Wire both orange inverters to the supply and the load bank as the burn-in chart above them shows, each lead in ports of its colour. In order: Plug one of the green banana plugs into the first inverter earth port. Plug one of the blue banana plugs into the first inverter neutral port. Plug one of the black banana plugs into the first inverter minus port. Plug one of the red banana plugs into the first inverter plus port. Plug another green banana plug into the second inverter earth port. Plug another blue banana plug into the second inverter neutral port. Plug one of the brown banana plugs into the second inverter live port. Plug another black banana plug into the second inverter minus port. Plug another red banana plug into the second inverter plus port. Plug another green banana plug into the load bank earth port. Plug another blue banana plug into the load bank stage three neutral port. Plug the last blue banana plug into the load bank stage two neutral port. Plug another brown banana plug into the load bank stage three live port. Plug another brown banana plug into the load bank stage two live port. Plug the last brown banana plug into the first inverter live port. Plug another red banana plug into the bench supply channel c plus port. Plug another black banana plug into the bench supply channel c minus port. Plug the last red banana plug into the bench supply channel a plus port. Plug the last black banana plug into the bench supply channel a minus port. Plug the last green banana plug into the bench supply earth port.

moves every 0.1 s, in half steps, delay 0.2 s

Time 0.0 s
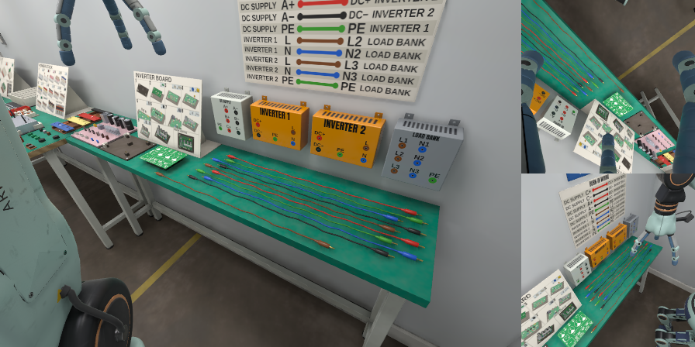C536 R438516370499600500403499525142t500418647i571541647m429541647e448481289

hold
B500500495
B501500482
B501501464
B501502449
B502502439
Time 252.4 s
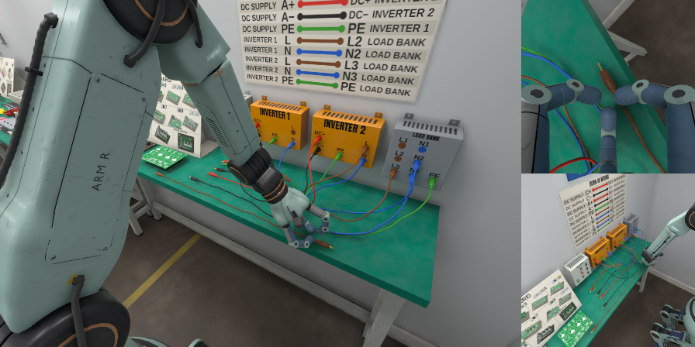C536 R529624350560579484424562520016t500483633i514508632m486508633e470499326

R504518498
R501514498
R500508500
hold
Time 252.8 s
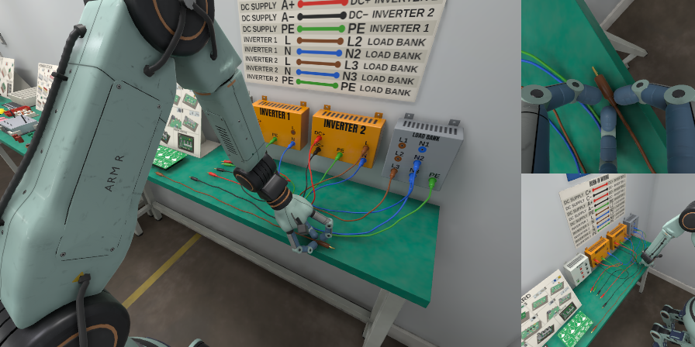C536 R532629350559579483424562521016t500483633i514508632m486508633e473502329

hold
R501504498t500505500i496498500m504499501
hold
Ri496498500
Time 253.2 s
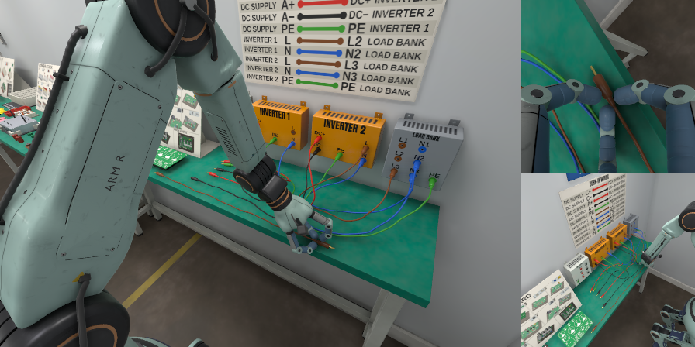C536 R532630350559579484424561521015t500484632i514508632m487506632e473503329

Rt500505500i496497500m505499500
Rt500499500i496497500m505499500
Rt500500499i499499499m502501499
Rt500504498i494497496m506498496
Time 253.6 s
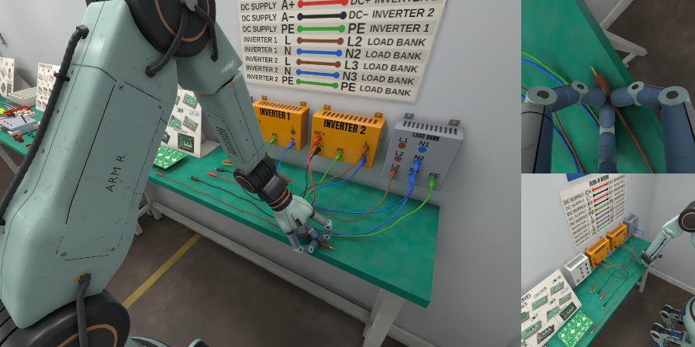C536 R532630350559579484424561521007t500488633i510506633m490504633e474503329

Rt500505498
Rt500505498i493497496m507497496
Rt500505498i493496495m507497495
Ri492496494m508496494
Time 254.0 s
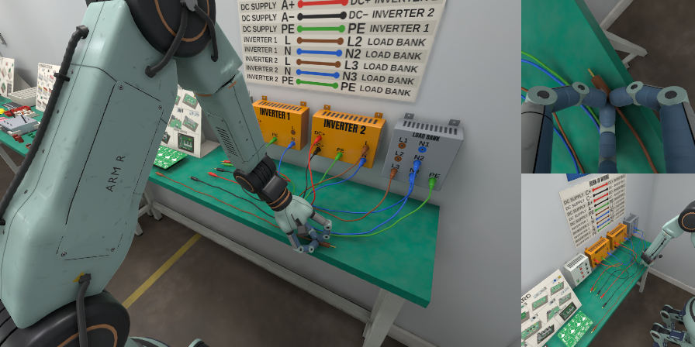C536 R532630350559579484424562521005t500489632i509505633m491504633e474503329

Rt500504499i491496494m509497494
Rt500504498i490496493m510496493
Rt500504498
Rt500505497i489495491m511495491
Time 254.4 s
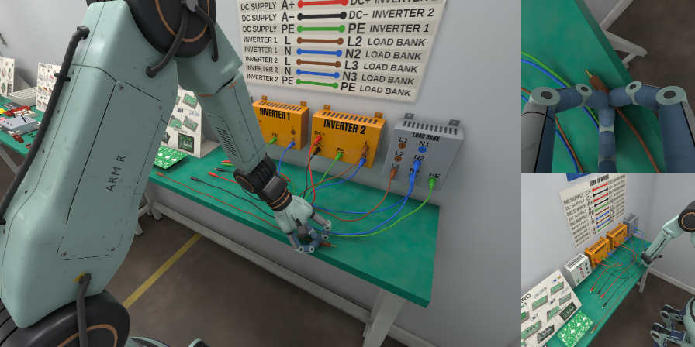C536 R532630350559579484424561521002t500493630i509504633m491503633e474503329

Ri488494491m512495491
hold
Rt500506497i487494490m513494490
R500500500t500507496i486493489m514494489
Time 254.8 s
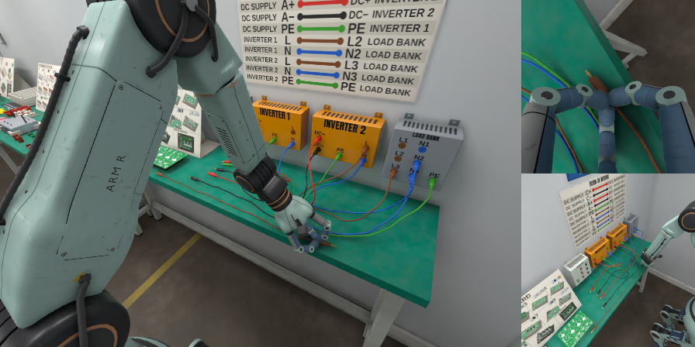C536 R532630350559579484424561521001t500493630i509504633m491503633e474503329

R500494500
R501486498t500508495i484492487m516493487
R501482498
R498478499t500509494i483492486m517492486
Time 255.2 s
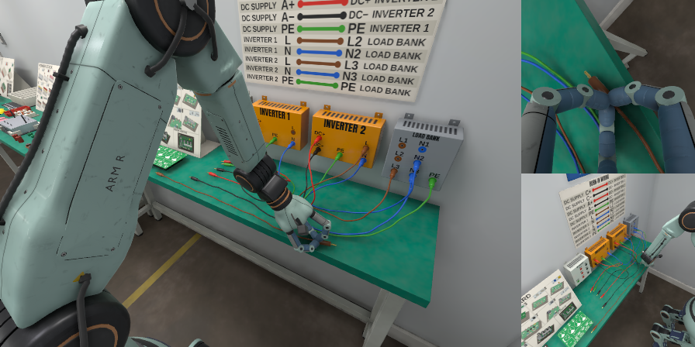C536 R532629350559579484424561521001t500493630i509504633m491503633e473502329

R497474497i482491485m518491485
R498474496
R500484497t500510493i481490483m519491483
R500494500
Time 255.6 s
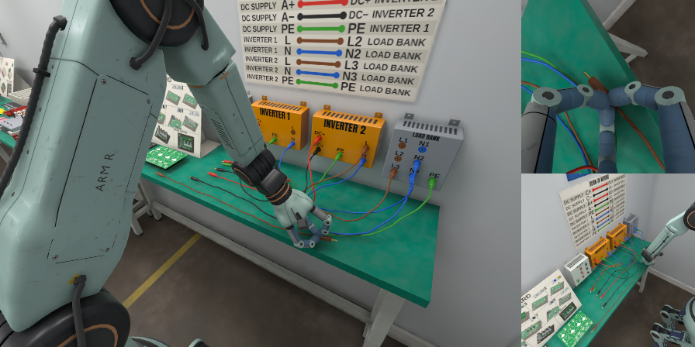C536 R531625349559579484424562521000t500494630i509504633m491503633e471499326

hold
hold
R503476503505500497500
R511448506511498493500
R521422509509490492500
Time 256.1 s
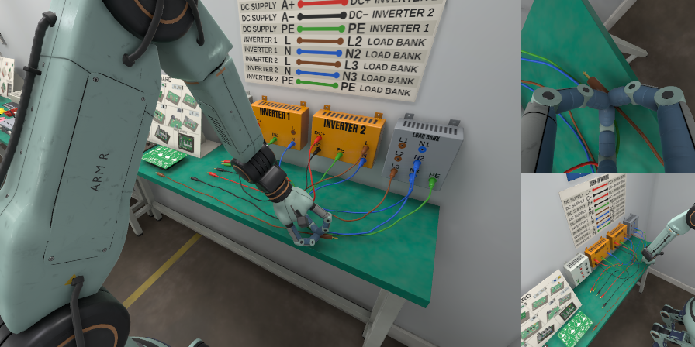C536 R531623349559579483424562521000t500494631i508503633m492503633e470498325

R531408516503480490500
R545414521495466491500
R555432525482456493500
R559454523477454494500m519490483
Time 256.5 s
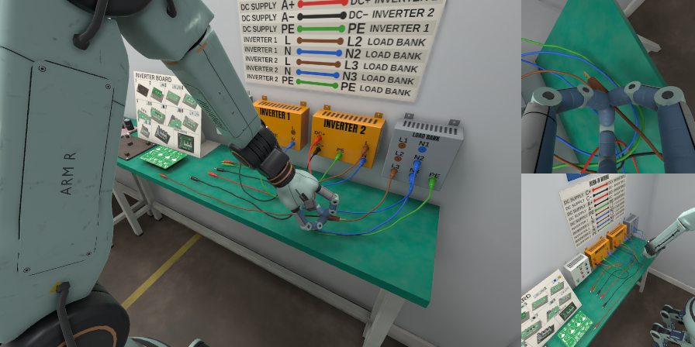C536 R536607351565576493426565519000t500494631i508503633m492503633e464491314

R562464523475454492500
R562470523474454491500
R560472524472454490500
R559474523471454489500
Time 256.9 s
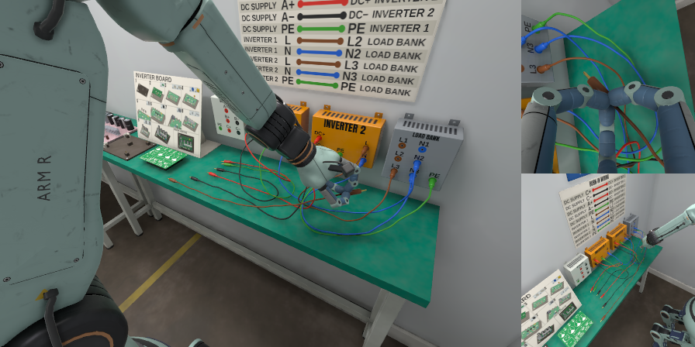C536 R548595357569573504429568483000t500494631i508503634m492503633e464489310

R559476523471456489500
R556478523471458489500
R553480524470456486500
R550484524470456486500
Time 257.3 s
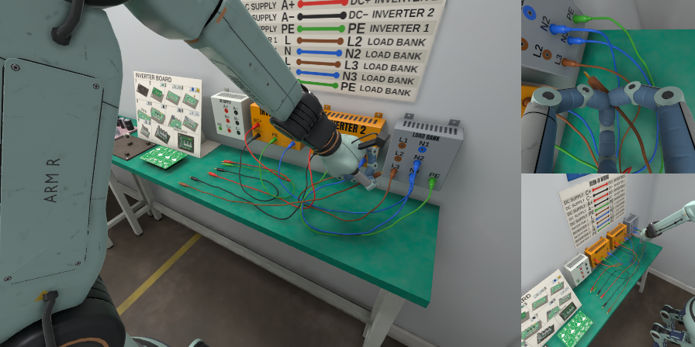C536 R562590362571569512446565446000t500494631i508504634m492503633e468490311

R546490526470458486500
R539498525473464488500
R532504524478470492500
R526512522487482494500
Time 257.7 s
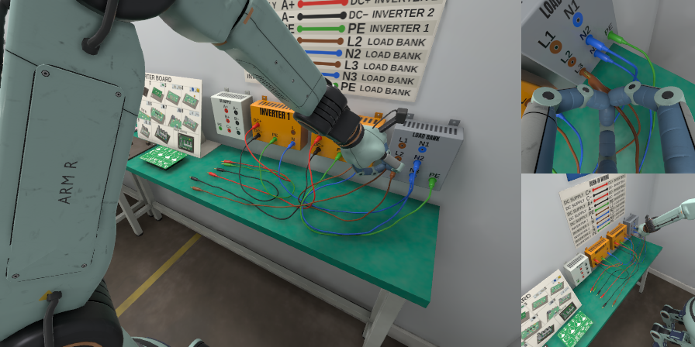C536 R573586367573566519474552419000t500494631i508504634m492503633e473493313

R517516520497492497500
R510512513500498500500
hold
hold
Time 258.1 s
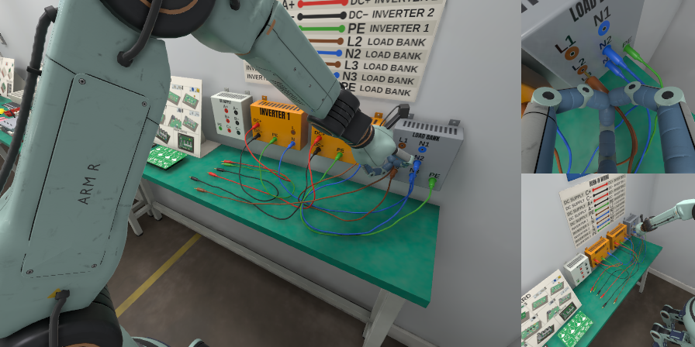C536 R579589372572566523488543411000t500494631i508504634m492503634e478497316

hold
R503506503498498499500
R505510504497496497500
R505510504498496499500
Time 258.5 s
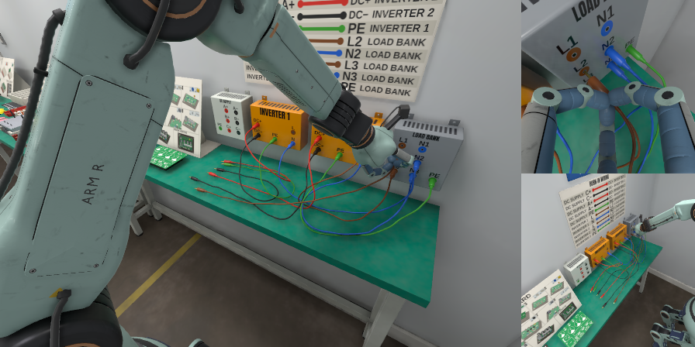C536 R579589373572566522488543411000t500494631i508504634m492503634e478497316

R505508504
R505508504
R505508504
R503504505
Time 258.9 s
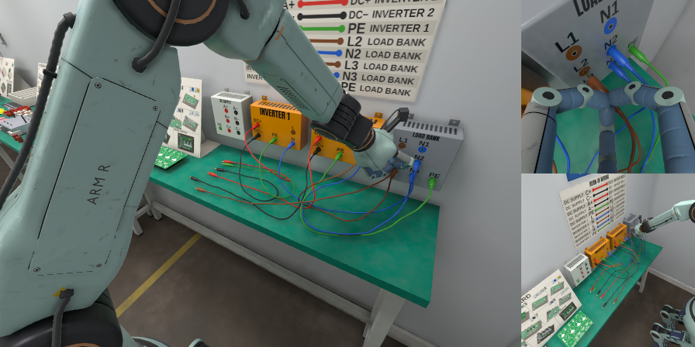C536 R580591374572565523491543410000t500494631i508504634m492503634e480499317

R505500507
R505500507
hold
R502500504
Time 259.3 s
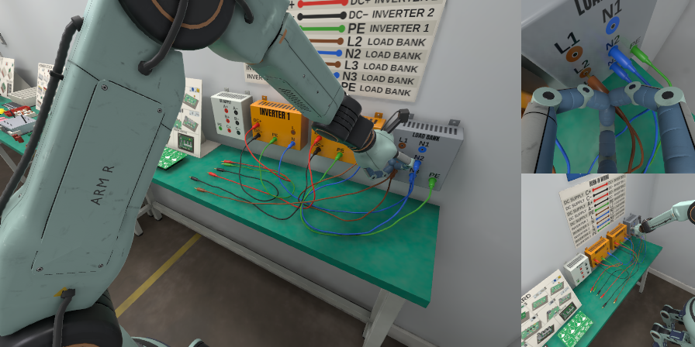C536 R581592374572565523491543410000t500494630i508504634m492504634e481499318

hold
hold
R504500508
R507500511
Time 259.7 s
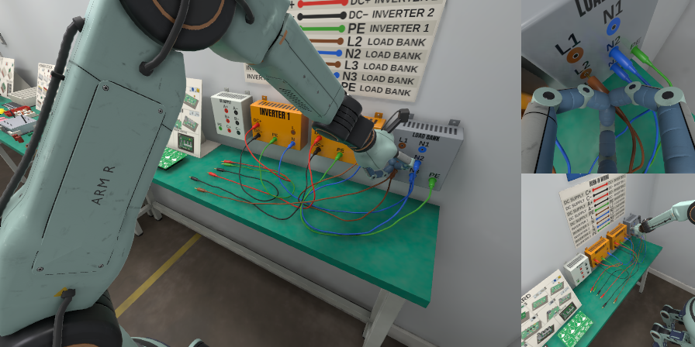C536 R581592375572565523491543410000t500494630i508504634m492504634e481500318

R508500512
R508498515
R510500516
R512502517
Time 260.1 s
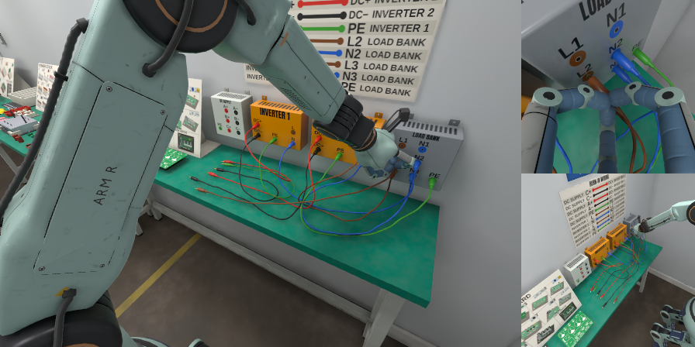C536 R582592376572565523490542410000t500495630i508504634m492504634e481500319

R512502517
R508500515
R508502515
R508502515
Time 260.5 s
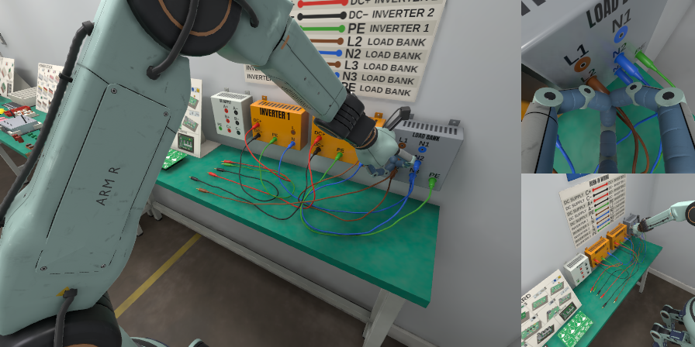C536 R583592377572565523490542410000t500496630i508505634m492505634e482501320

hold
hold
R503502505t500507495i483489484m518489484
R498502499t500499499i492494492m509494492
R498502499t500491502i502500497m499500497
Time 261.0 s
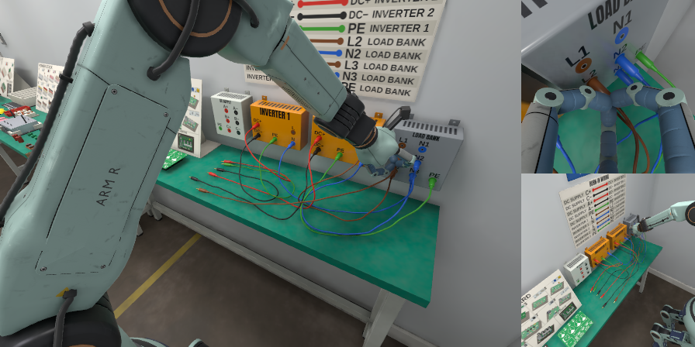C536 R583592377572565523490542410000t500496629i508506634m491506634e482501320

Rt500489503i506503499m495503499
R497498495t500489504i506504500m494505500
R492490488t500492503m494504501
R486472486501500498500t500498501m498502501
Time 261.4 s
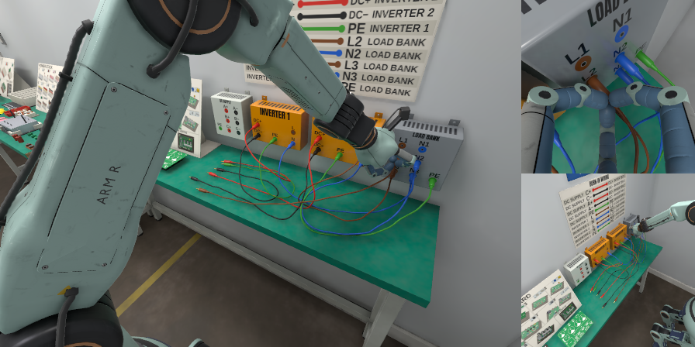C536 R582592377572565523491543410006t500489630i510505632m490505632e482501319

R476458485501498498500
R445458488502486501500m501500500
R413468492503472505500i499500500
R401486501502468510500
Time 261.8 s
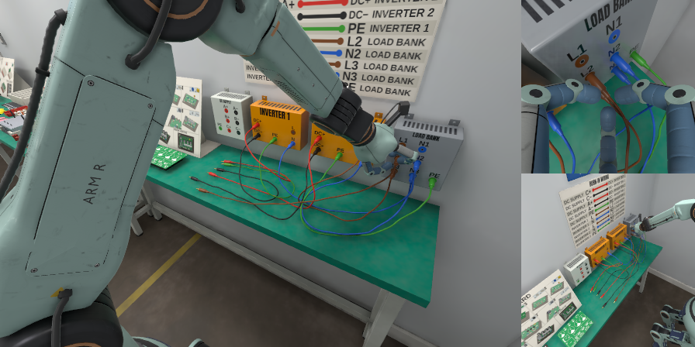C536 R579586374573564524492543410018t500483633i514508633m486509633e477496316

R397508511500466513500
R398520519498466514500
R394524521500466513500
R394524521500464513500
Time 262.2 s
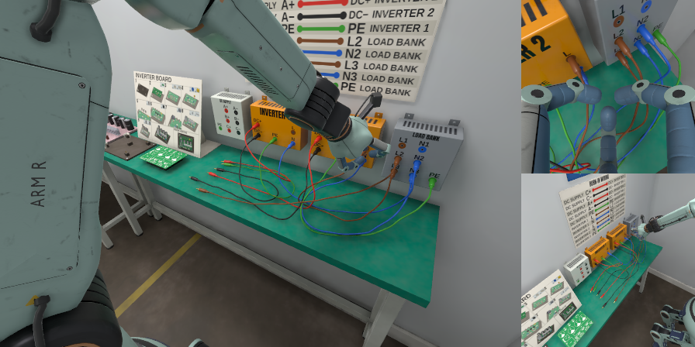C536 R559582375562568540509544411017t500483633i514508633m486508633e466489307

R391526524501464514500
R396526525501466514500
R393524528501464514500
R390522529501462514500
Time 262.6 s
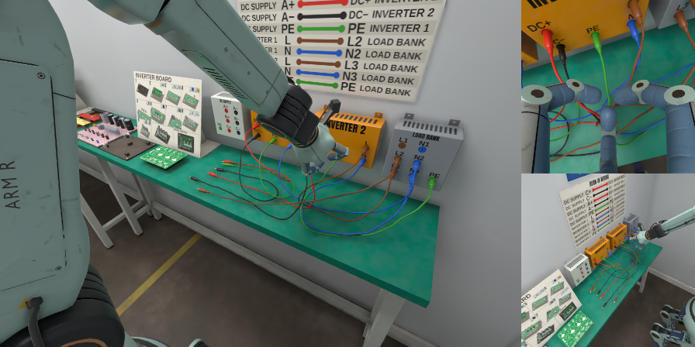C536 R536587381544572553528546416017t500483633i514508633m486508633e460486303

R390520529500460516500
R390520529500460516500
R390520529499460517500
R391518531497458519500
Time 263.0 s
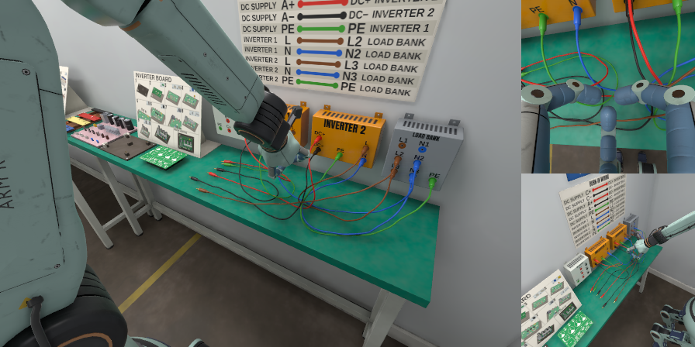C536 R512591387521575563545550426017t500483633i514508633m486508633e457485302

R389516533496456517500
R392518533496456517500
R392520533495456519500
R397526534492454519500
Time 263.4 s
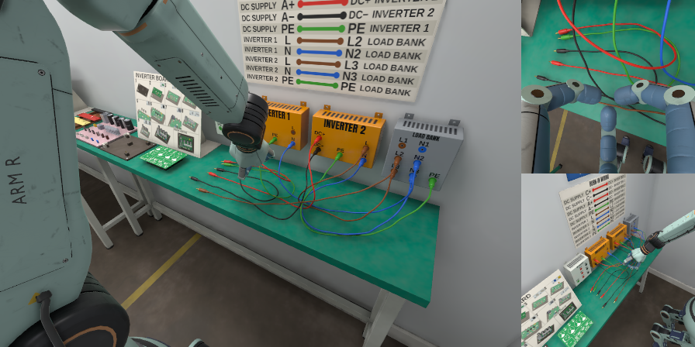C536 R487595394493577563559554441017t500483633i514508633m486508633e457486305

R401534532487452518500
R409554531482454519500
R427574525480460517500
R451582519483474514500
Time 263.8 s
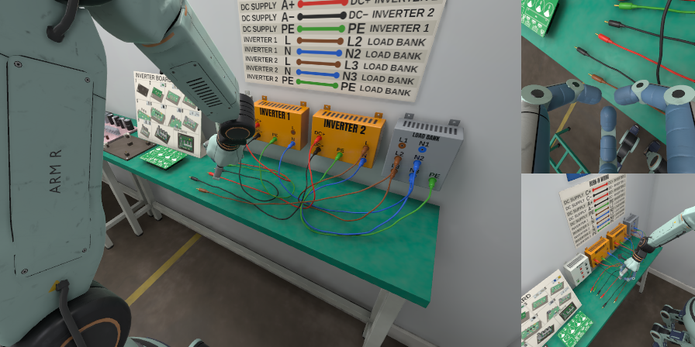C536 R467600400467578553568559457017t500483633i514508633m486508633e460490316

R473576511487490510500
R486560504491496505500
R496540502495498503500
R497522500
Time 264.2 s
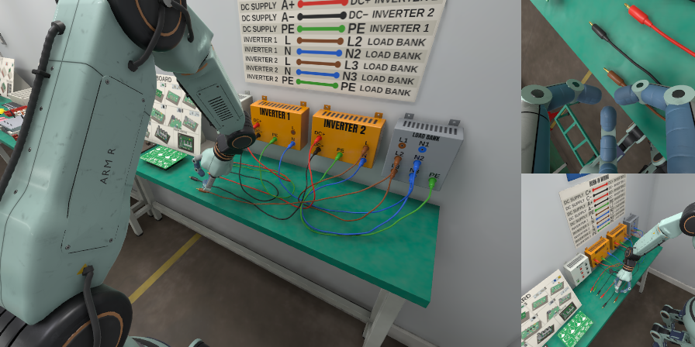C536 R452616405448579532571561465017t500483633i514508633m486508633e465502334

R500508500
hold
hold
R496512507
